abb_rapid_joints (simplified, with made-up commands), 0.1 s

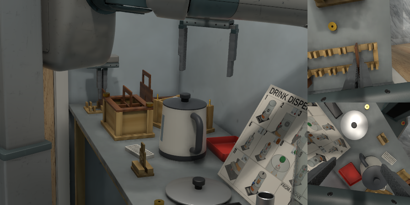R joints 82 43 -76 139 -87 100 -104, 406 -176 309, 0 0 -100, -35 94 0, 128. L joints 48 61 -62 87 71 -79 89, 573 497 61, 0 0 -100, -91 41 0, 5. Torso joints 778. Base. Camera -662 -1063 597, 67 69 -27, 72 -69 3
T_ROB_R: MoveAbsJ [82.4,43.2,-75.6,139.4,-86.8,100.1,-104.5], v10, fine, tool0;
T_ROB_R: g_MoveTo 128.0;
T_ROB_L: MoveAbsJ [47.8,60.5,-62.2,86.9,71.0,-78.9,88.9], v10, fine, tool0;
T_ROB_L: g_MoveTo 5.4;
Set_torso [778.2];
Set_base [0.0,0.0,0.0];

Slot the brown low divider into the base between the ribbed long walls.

T_ROB_L: MoveAbsJ [48.4,61.1,-61.9,87.9,71.4,-79.9,89.2], v40, fine, tool0;
T_ROB_L: g_MoveTo 0.0;
